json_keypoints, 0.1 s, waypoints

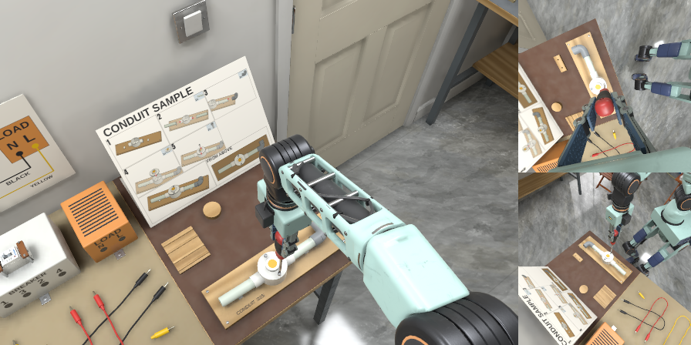R 476 39 243, 0 1 -100, -96 -28 0, 32. Camera 109 147 1082, 54 -10 -84, -21 -98 -2
{"arm": {"points": [476.3, 38.6, 363.1, 500.6, 46.7, 243.1, 451.0, 32.2, 243.2]}}

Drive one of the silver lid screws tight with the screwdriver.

{"arm": {"points": [478.2, 40.4, 362.8, 493.3, 59.2, 242.9, 462.3, 24.1, 242.7]}}
